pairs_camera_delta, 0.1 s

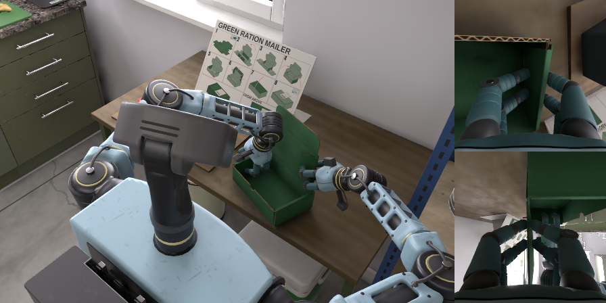R 226 61 1178, -45 -5 89, -85 35 -40, 0, tips 19 -10 128, 19 6 127, -19 9 129, -19 -10 128. L 73 45 1314, -20 50 85, -52 -79 34, 4, tips 19 13 129, 19 -7 127, -19 -8 127, -19 12 128. Base. Camera 1815, 1 -74 -68

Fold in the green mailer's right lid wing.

R: position x=+0 y=+6 z=-2 rotation rx=-0.2 ry=-0.2 rz=+0.1 thumb thumb_x=+0 thumb_y=+0 thumb_z=+0 index index_x=+0 index_y=-1 index_z=+0 middle middle_x=+0 middle_y=-1 middle_z=-1 ring ring_x=+0 ring_y=+1 ring_z=+0 | L: position x=+2 y=+5 z=+4 rotation rx=-0.2 ry=-0.1 rz=+0.0 grip=-4 thumb thumb_x=+0 thumb_y=-16 thumb_z=-7 index index_x=+0 index_y=+18 index_z=-11 middle middle_x=+0 middle_y=+19 middle_z=-11 ring ring_x=+0 ring_y=-24 ring_z=-12 | base forward=+0 left=+0 turn_left=+0.0
